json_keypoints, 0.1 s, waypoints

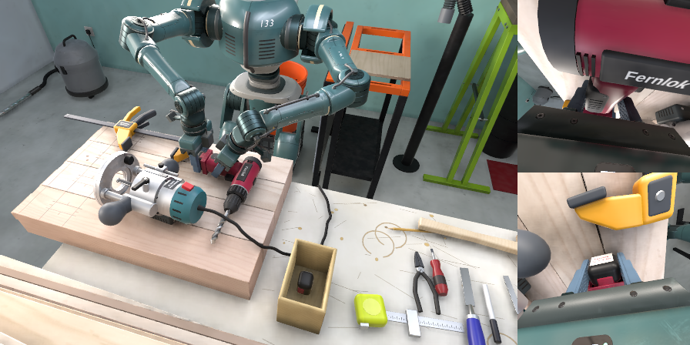R 519 -20 110, -1 2 -100, -100 4 1, 48. L 525 45 113, -6 -49 -87, 99 -11 -1, 48. Camera 1179 374 803, -68 -22 -70, -30 95 -1
{"right": {"points": [519.8, -22.0, 229.5, 552.9, -21.3, 109.3, 485.3, -18.4, 109.7]}, "left": {"points": [532.6, 103.5, 217.2, 558.8, 40.8, 112.7, 491.5, 48.2, 113.3]}}

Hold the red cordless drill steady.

{"right": {"points": [519.8, -23.8, 230.4, 561.5, -22.2, 110.1, 476.2, -18.9, 110.8]}, "left": {"points": [532.1, 104.1, 217.1, 568.4, 40.7, 112.9, 483.8, 48.8, 113.1]}}
